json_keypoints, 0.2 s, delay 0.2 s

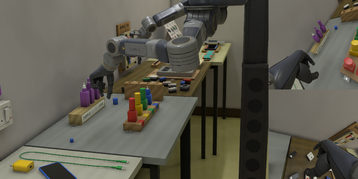R 540 -371 171, 0 0 -100, 88 -48 0, 47, tips 15 4 124, 15 89 125, 6 43 74, -10 40 66, -22 39 60. L 450 286 167, 1 0 -100, -87 50 -1, 13, tips 15 -27 125, 15 -67 126, 7 -43 74, -10 -40 66, -22 -39 59. Base. Camera -116 1641 576, 30 -92 -26, -95 -30 -4
{"right": {"points": [539.1, -371.0, 290.9, 510.1, -354.5, 170.9, 568.9, -386.5, 171.0], "thumb": [15.2, 4.4, 124.0], "index": [14.8, 89.3, 125.3], "middle": [6.4, 43.4, 74.4], "ring": [-9.7, 39.9, 66.2], "little": [-21.6, 38.7, 59.7]}, "left": {"points": [449.6, 286.1, 286.9, 436.0, 293.9, 166.8, 464.8, 277.2, 167.1], "thumb": [15.2, -26.7, 124.5], "index": [15.0, -66.9, 125.7], "middle": [6.6, -43.1, 73.9], "ring": [-10.2, -40.0, 66.2], "little": [-21.6, -39.5, 58.6]}, "base": [0.0, 0.0, 0.000]}

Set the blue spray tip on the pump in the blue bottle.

{"right": {"points": [538.9, -371.1, 290.5, 510.1, -354.6, 170.5, 568.5, -386.4, 170.6], "thumb": [14.9, 5.2, 124.3], "index": [14.8, 89.2, 124.9], "middle": [6.4, 43.5, 74.6], "ring": [-10.0, 40.0, 65.8], "little": [-21.4, 38.7, 59.7]}, "left": {"points": [515.2, 355.4, 253.3, 501.8, 363.3, 133.2, 530.2, 347.0, 133.4], "thumb": [15.4, -26.8, 124.5], "index": [14.8, -66.6, 125.6], "middle": [6.5, -43.0, 73.9], "ring": [-10.3, -39.9, 65.5], "little": [-21.5, -39.6, 58.5]}, "base": [0.2, 0.0, 0.000]}
